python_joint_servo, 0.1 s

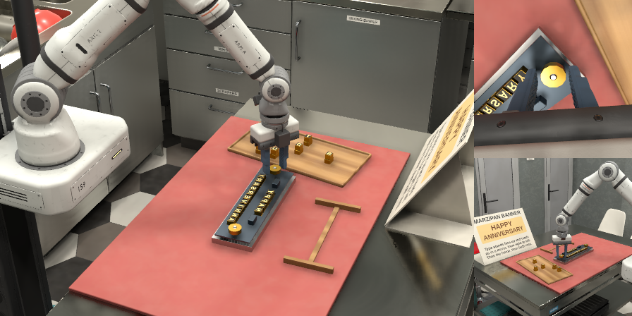R joints -27 41 103 0 35 63, 542 242 933, 1 0 -100, 59 81 0, 37. Torso joints 587. Base. Camera 1153 -1273 1982, -36 77 -53, 91 41 -2
arm.servo_j([-0.465, 0.716, 1.801, -0.004, 0.619, 1.102])
arm.gripper.move(0.037)
torso.move(0.587)
base.move(0.000, 0.000, 0.000)

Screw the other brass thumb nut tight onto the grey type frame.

arm.servo_j([-0.468, 0.714, 1.803, -0.014, 0.616, 0.597])
